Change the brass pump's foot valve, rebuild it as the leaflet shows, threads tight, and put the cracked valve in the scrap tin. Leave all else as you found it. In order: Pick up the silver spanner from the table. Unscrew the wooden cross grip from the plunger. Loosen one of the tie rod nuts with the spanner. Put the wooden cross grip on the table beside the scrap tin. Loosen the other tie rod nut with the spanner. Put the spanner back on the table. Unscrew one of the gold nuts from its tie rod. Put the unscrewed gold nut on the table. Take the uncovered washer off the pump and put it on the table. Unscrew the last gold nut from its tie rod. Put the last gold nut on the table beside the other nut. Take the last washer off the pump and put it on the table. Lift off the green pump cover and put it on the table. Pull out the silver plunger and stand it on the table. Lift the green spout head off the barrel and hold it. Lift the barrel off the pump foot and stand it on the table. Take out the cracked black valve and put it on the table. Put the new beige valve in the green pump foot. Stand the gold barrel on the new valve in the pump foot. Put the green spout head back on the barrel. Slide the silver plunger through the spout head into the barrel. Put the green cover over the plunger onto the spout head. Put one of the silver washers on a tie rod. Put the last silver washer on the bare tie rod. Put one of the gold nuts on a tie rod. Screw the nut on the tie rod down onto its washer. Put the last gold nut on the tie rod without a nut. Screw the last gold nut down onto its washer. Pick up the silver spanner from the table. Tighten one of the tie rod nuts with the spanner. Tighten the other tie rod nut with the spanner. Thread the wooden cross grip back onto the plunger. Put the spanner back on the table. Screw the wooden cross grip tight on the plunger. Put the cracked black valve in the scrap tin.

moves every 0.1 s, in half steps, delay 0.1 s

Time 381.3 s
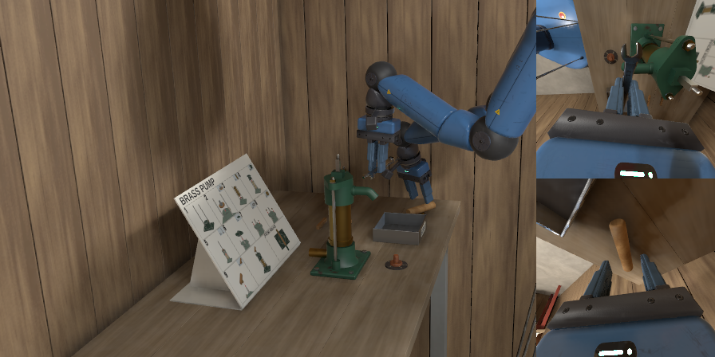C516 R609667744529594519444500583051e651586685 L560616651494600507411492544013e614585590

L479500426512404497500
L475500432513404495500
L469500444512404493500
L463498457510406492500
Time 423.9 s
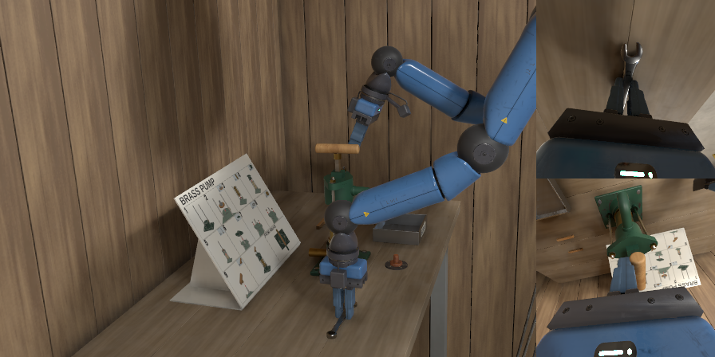C516 R547604661463592507464492407000e640585660 L531681588500600501592501461013e601585571

R502498478
R501498476
R502498473
R502498495500498500500
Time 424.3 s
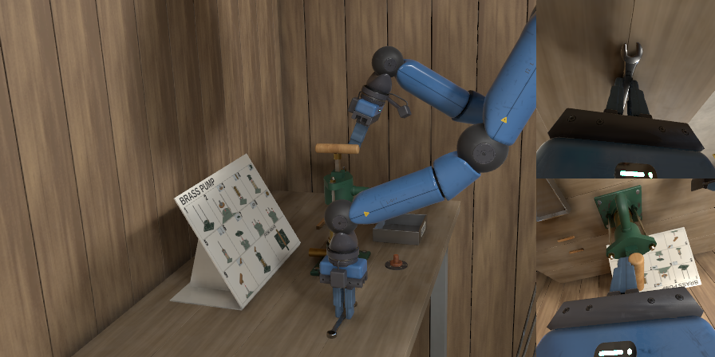C516 R547604660463592508463493407000e640585659 L532681589500600501592501461013e601585571

R505498496
hold
R502498488497496499500
hold
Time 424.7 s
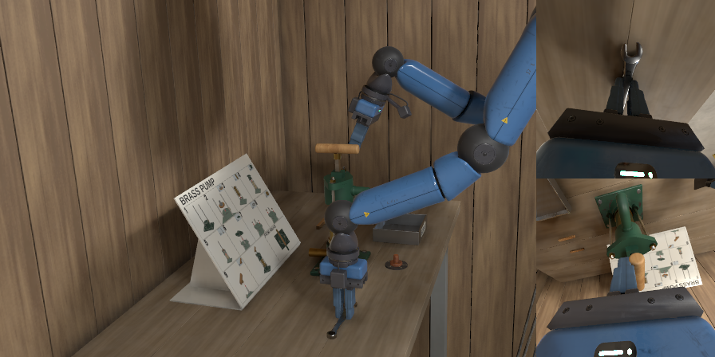C516 R547604660463592509463494407000e640585659 L531681588500600501592501461013e601585571

hold
R503496497496494500500 L501500497500500500529
R500488504495492498500
R499470509
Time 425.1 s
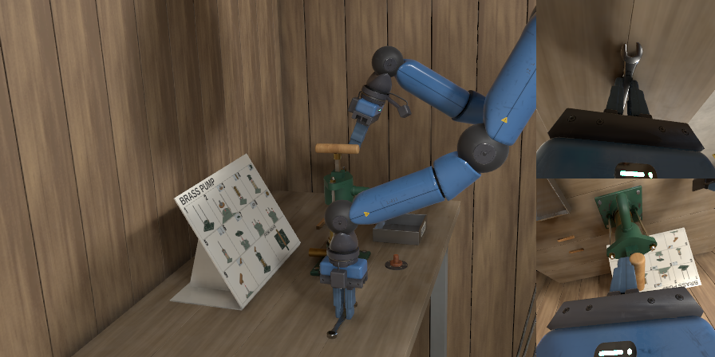C516 R547604661463593507464492407000e640585660 L532681588500600501592501461013e600585571

R497456510498498501530
R499460509
R502470510501500502500
R515492516504502505500
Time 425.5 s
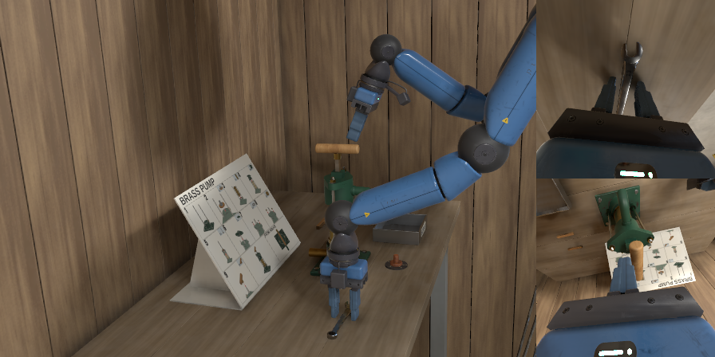C516 R547597662463593504467491406000e637584661 L532681588500600501592501461042e600585571

R528516517506504509500 L500498500
R540548510506502510500 L500488500
R545574506507502512500 L501476502
R544588497508502514500 L503456501
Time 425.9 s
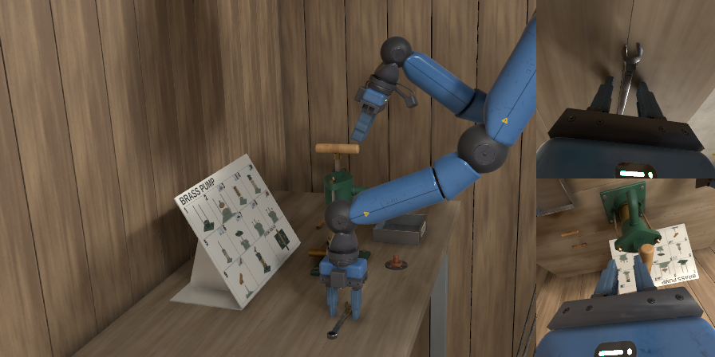C516 R551598665459591508465492407030e645588661 L532681588500600501592500461042e601585571

R540590493510502515500 L502438499
R539592489510502515500 L502436499
R538594487510500513500 L500444500
R535594484510500513500 L498460501
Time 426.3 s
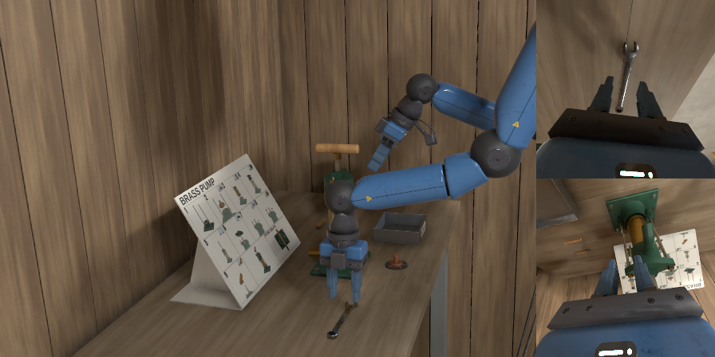C516 R561620664449585515464495407030e667593661 L532669588499600501592501461042e607588569

R532594478508500514500 L497474499
R528594474508500514500 L500488500
R524592469508500514500
R519590467507498512500
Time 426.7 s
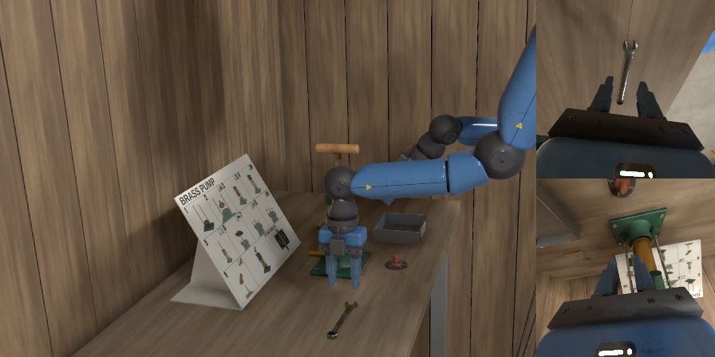C516 R568641660441578521465498406030e681594662 L532662588500600501592501461042e608588569

R515586468506498510500
R512572476503500507500
R507558486501500504500
R502540495
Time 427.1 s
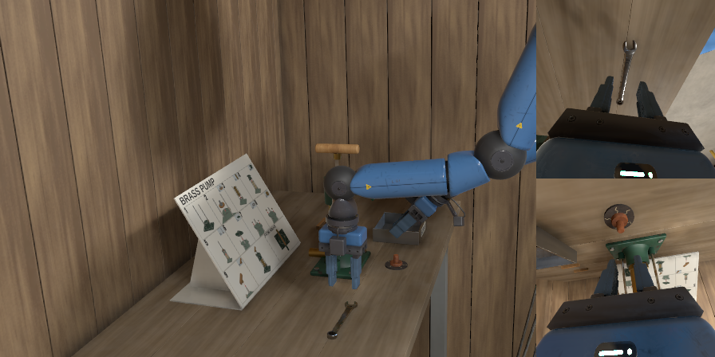C516 R571659653435572524465500406030e682594663 L532662588500600501592501461042e608588569

R499526498
R500514500
hold
hold
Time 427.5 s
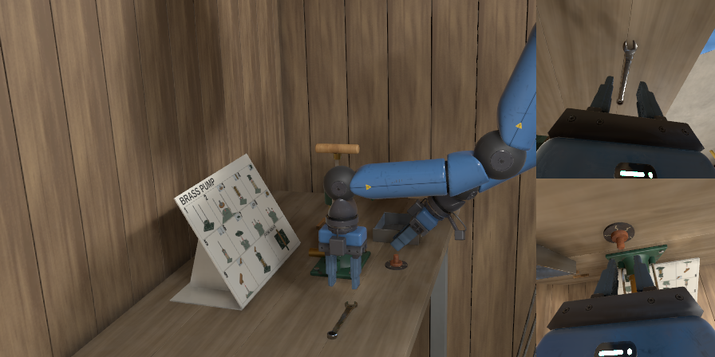C516 R572666652434571524465500406030e680594662 L532662588500600501592501461042e608588569

hold
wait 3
R501500504
hold
hold
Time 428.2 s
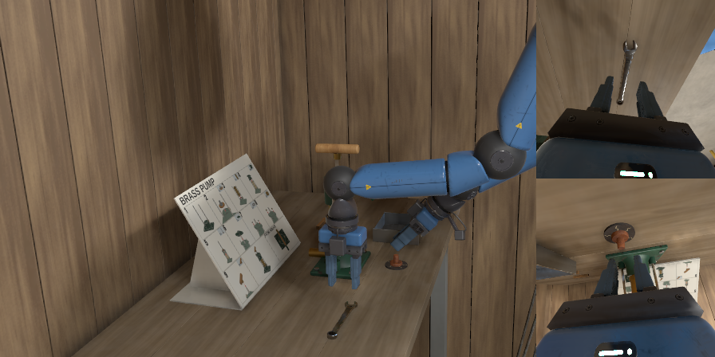C516 R572666653434572524465500406030e680594662 L532662588500600501592501461042e608588569

hold
R499508503501502502500
R498516505
R498528505501502502500
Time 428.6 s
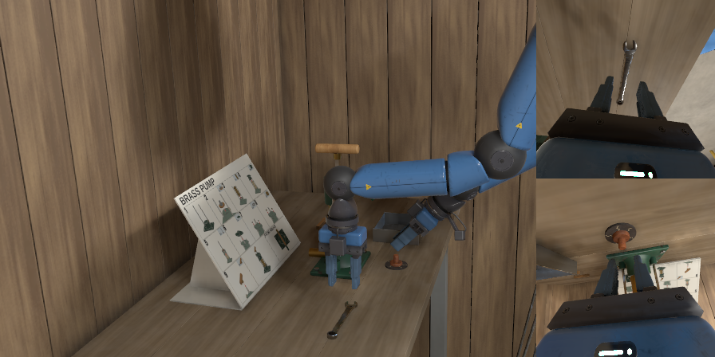C516 R572667653434571525465500406030e680594662 L532662588500600501592501461042e608588569

R499536503501502502500
R500530500
R500520500
hold
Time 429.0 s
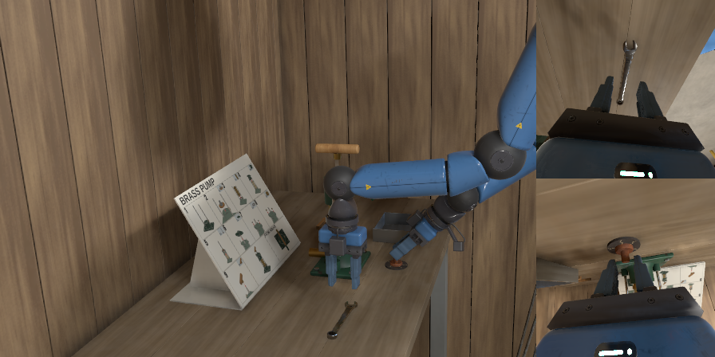C516 R571674654434570526464500407030e677594661 L532662588500600501592501461042e608588569

hold
R503500501
R503500501500500500470
hold
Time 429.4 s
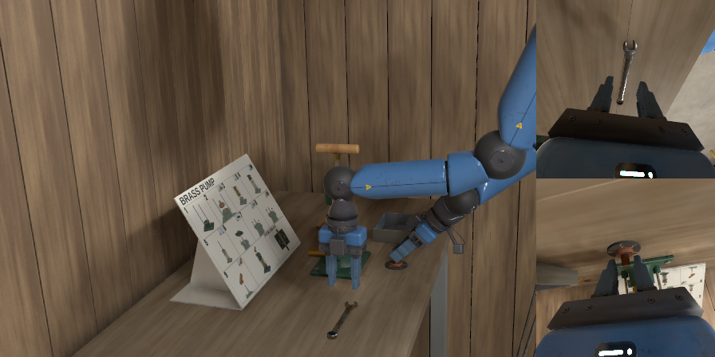C516 R571675654434570526464500407030e676594661 L532662588500600501592501461042e608588569

hold
hold
R500500500
hold
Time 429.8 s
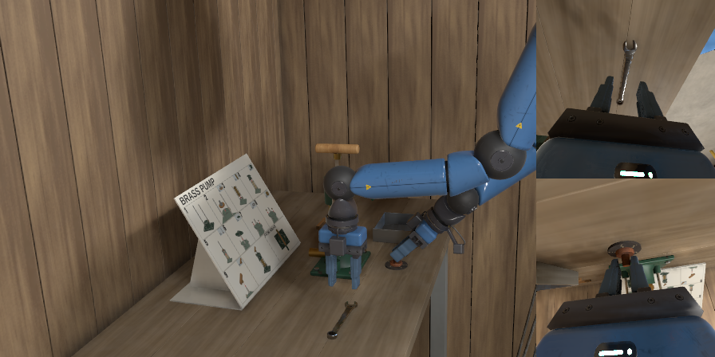C516 R571675654434570526464500407013e676594661 L532662588500600501592501461042e608588569

hold
hold
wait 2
R500486500
R500474500
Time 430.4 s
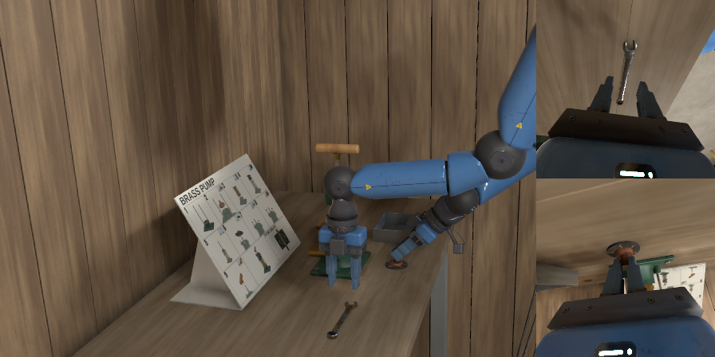C516 R571674654434570526464500407012e676594661 L532662588500600501592501461042e608588569

R500464506
R505462517
R511462543500496500500
R517462569500494500500
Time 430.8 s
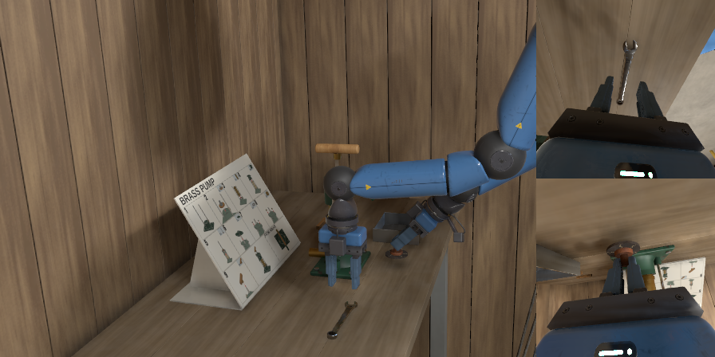C516 R572667657434571525464500407012e681594662 L532662588500600501592501461042e608588569

R520464589500492500500
R524468598501492502500
R524472603501492502500
R524474603503492501500
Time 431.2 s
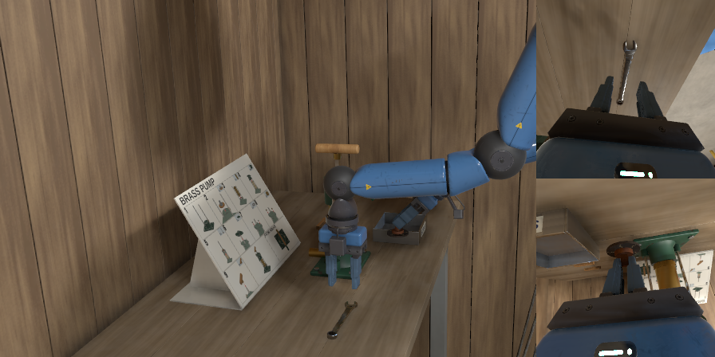C516 R577660677432571520470499405012e691593662 L532662588500600501592501461042e608588569

R526476602503492501500
R525478600503492501500
R523484594502492499500
R518492583502492499500
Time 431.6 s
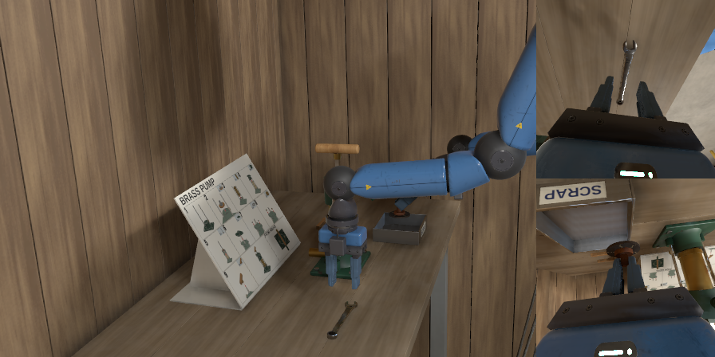C516 R582655698430570516476499403012e693593656 L532662588500600501592501461042e608588569

R512508558
R508522531500498500500
R503524514500498500500
R501522502
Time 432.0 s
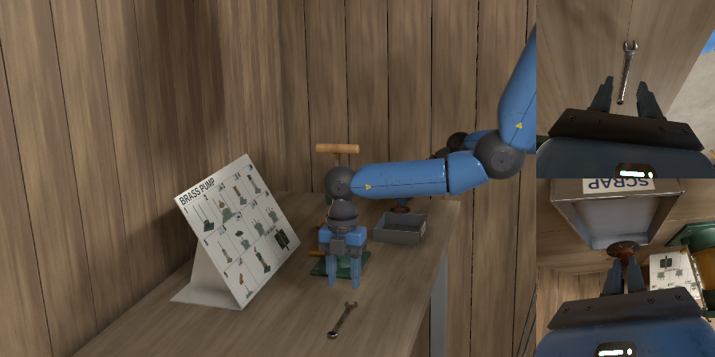C516 R585657710430570514480499402012e688593655 L532662588500600501592501461042e608588569

R501514497
hold
R500500500
hold
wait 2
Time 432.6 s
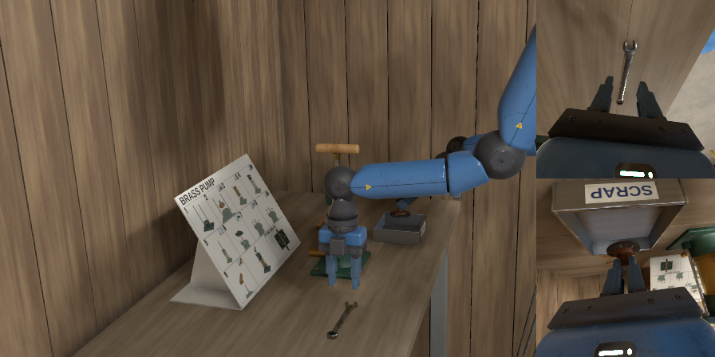C516 R585660709430570514480500402012e687593656 L532662588500600501592501461042e608588569

R499508498502502499500
R500518496
R500534496
R500546500
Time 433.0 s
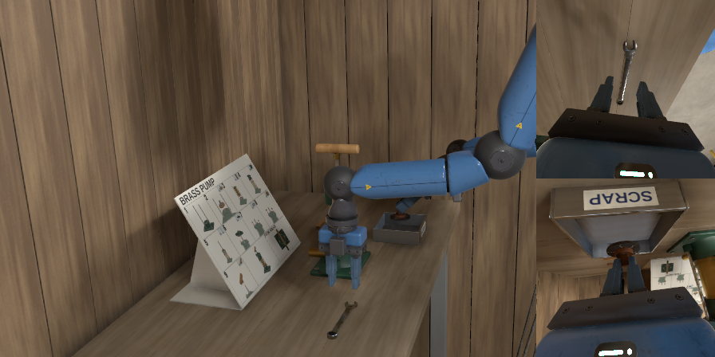C516 R585663709430570515479500402012e687593656 L532662588500600501592501461042e608588569

R500546500
R502540499
R502528499
R502516499500500500518
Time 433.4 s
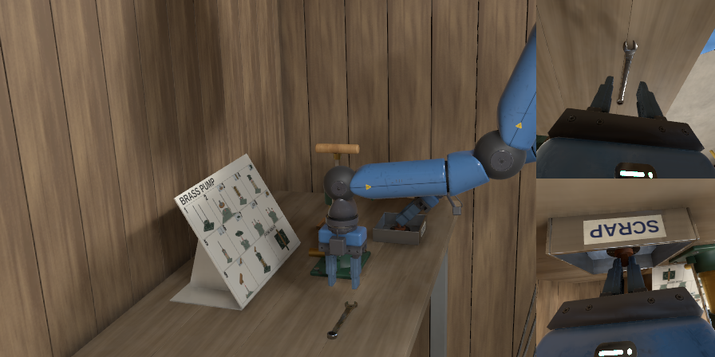C516 R584672709430570515479500402012e683594659 L532662588500600501592501461042e608588569

R500506500
hold
hold
hold
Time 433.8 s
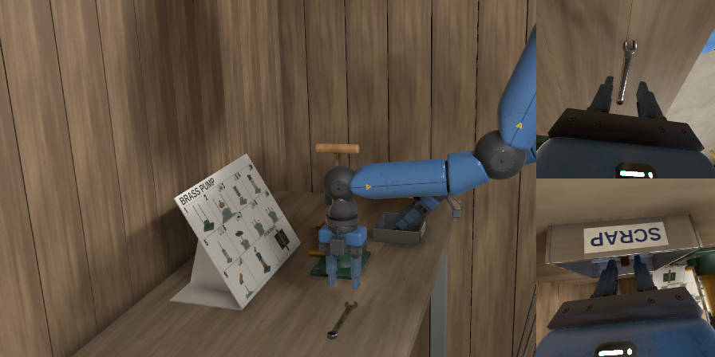C516 R584674709430570515479500402030e682594659 L532662588500600501592501461042e608588569

hold
R502490499
R502474499
R502452499
R500436500
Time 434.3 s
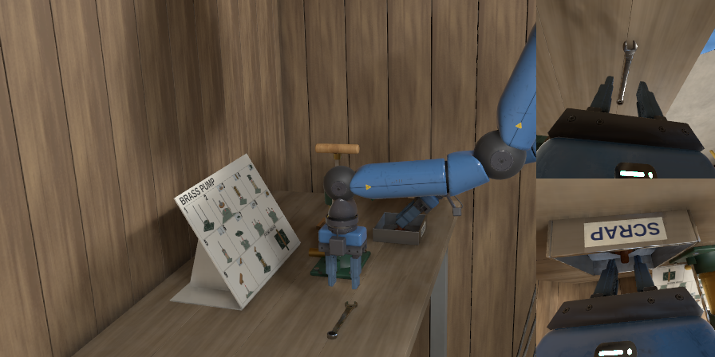C516 R584671709430570515479500402030e683594658 L532662588500600501592501461042e608588569

R500432500
R500440500
R498456501
R500474500
